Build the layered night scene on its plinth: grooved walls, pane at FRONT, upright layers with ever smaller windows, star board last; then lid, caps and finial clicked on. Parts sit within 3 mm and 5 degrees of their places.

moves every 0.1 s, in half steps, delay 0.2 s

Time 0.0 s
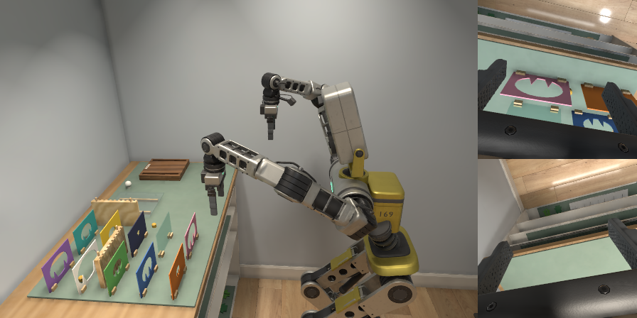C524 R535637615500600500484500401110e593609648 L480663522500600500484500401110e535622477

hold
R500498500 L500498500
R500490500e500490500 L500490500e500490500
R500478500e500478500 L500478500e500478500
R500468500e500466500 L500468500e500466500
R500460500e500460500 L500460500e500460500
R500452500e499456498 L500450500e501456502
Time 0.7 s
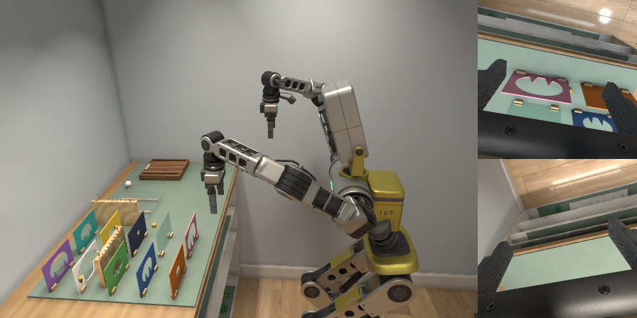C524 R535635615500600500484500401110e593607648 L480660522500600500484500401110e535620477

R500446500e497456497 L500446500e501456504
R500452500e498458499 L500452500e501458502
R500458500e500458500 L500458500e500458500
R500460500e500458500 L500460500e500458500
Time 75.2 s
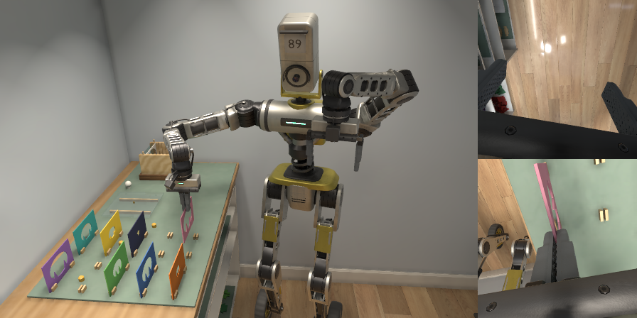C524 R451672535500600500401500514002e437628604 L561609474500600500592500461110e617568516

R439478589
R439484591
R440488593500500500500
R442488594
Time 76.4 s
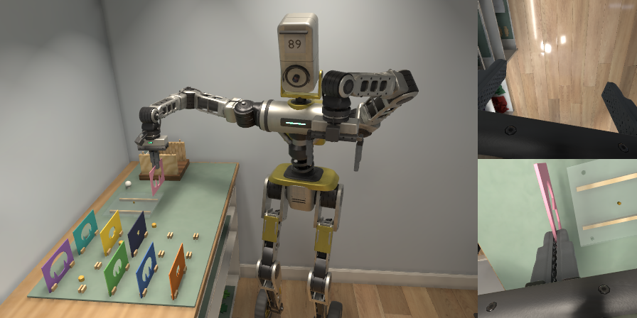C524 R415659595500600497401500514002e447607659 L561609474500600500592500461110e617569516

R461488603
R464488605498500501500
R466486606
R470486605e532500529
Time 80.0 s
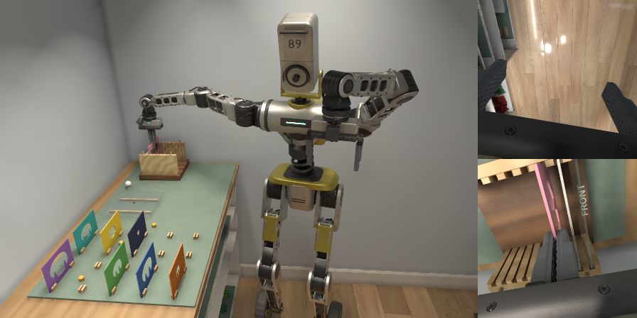C524 R393675693500600500401500514002e463612677 L561609474500600500592500461110e617568516

R500526500
hold
R500502500
hold
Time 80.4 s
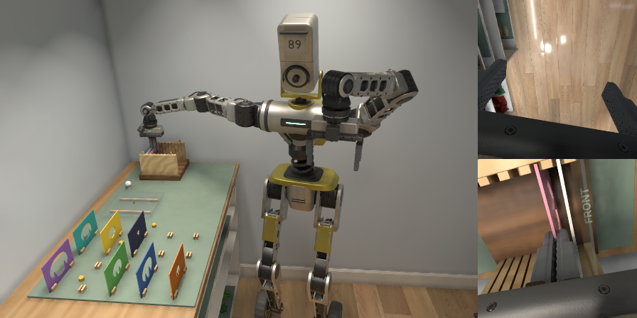C524 R393682693500600500401500514002e463617677 L561609474500600500592500461110e617569517

hold
R500502500500500500510
R500502500500500500507
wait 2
R501490502
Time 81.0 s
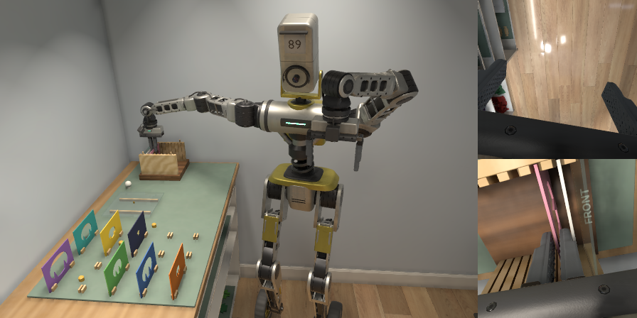C524 R393683693500600500401500514008e463617677 L561609474500600500592500461110e617569517

R501472502
R499448498
R498426494498500501500
R490430470492504502500
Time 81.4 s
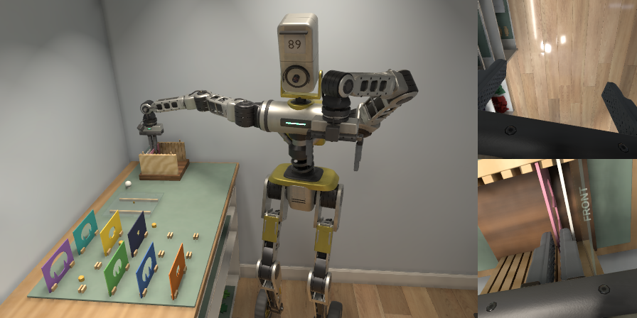C524 R393679693500600500401500514008e463616677 L561609474500600500592500461110e617569517

R476460432483510505500
R464492402475514507518
R459514393473514507500e485528490
R461522394473514507500
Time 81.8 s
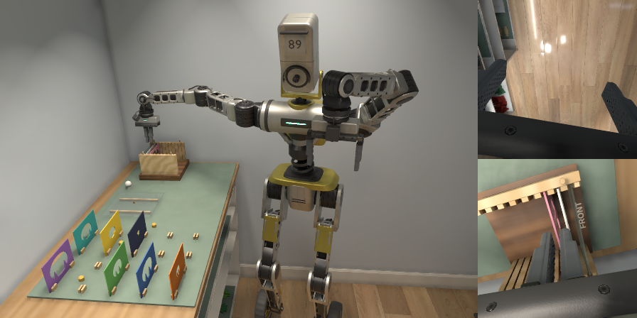C524 R390667683497600491402499519008e463610676 L561609474500600500592500461110e617569517

R461526394471514508500
R462528396473514507500
R460526397473514507500
R464526404475514507500
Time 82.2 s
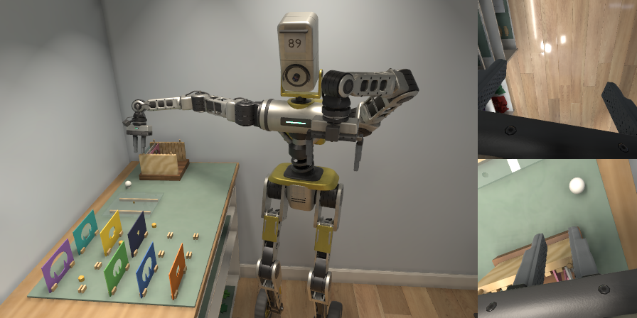C524 R381672660490595472405499530026e459616674 L561609474500600500592500461110e617568516

R470526417477512508500
R477524436483510507500e489524489
R483522459488506503500
R490516478494504502500
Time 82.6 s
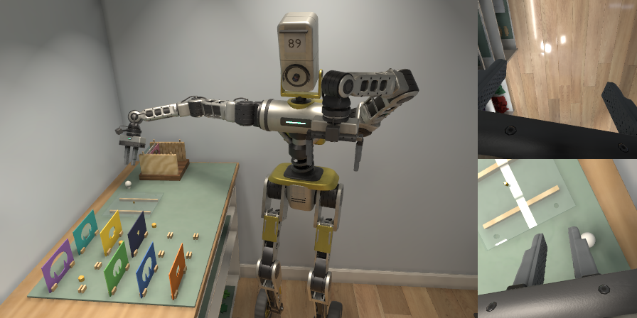C524 R374678641482589457408500539026e456621670 L561609474500600500592500461110e617568516

hold
hold
hold
hold
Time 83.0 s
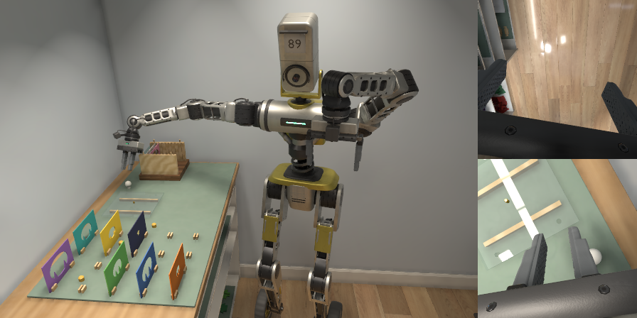C524 R372681637480587454409500541026e454623668 L561609474500600500592500461110e617568516

R500500500
B505500502
B515500506
B526500511
B536501516
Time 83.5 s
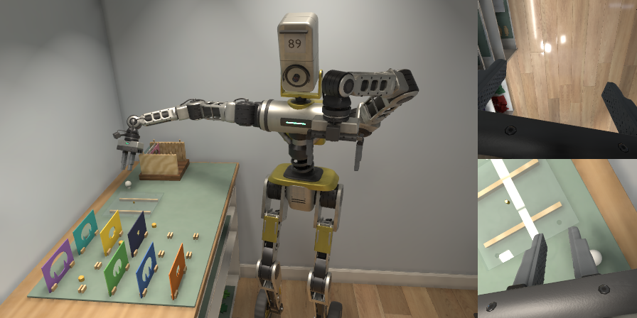C524 R372680635480587454409500541026e454623668 L561608473500600500592500461110e617568516

B545501520
B553501523
R499500496 B559501526
L499502498 B564502528
